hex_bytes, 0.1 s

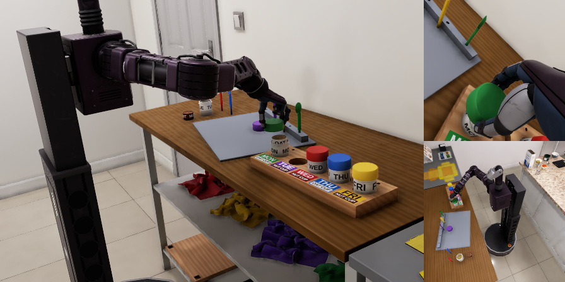R 144 423 1291, 1 100 -1, 90 0 43, 52, tips 12 6 104, 20 71 105, 5 71 105, -9 36 47, -19 35 42. Base. Camera 549, -3 34 94, 100 9 0

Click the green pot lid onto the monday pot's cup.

7C880C83D800800800898800800800800800800800800800800800800800800800800800800
